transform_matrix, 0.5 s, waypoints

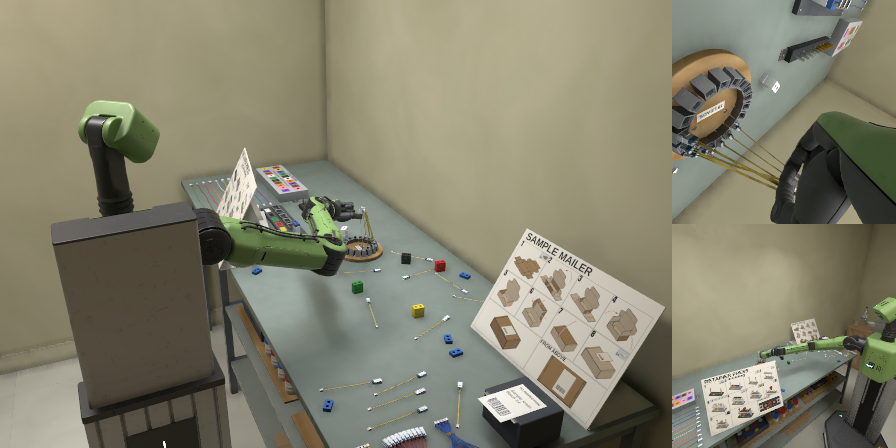R 466 -759 144, -12 -97 -21, 97 -7 -24, 0, tips 18 38 106, 19 51 108, 7 43 70, -10 41 62. Base. Camera -1129 66 913, 83 -38 -41, -42 -91 -1
matrix: -0.213 0.969 -0.124 0.466 0.231 -0.073 -0.970 -0.759 -0.949 -0.235 -0.208 0.144; gripper: 0.000; thumb: 0.018 0.038 0.106; index: 0.019 0.051 0.108; middle: 0.007 0.043 0.070; ring: -0.010 0.041 0.062
base: 0.000 0.000 0.000

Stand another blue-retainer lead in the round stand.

matrix: -0.224 0.966 -0.125 0.470 0.238 -0.070 -0.969 -0.758 -0.945 -0.247 -0.214 0.138; thumb: 0.018 0.039 0.106; index: 0.019 0.049 0.107
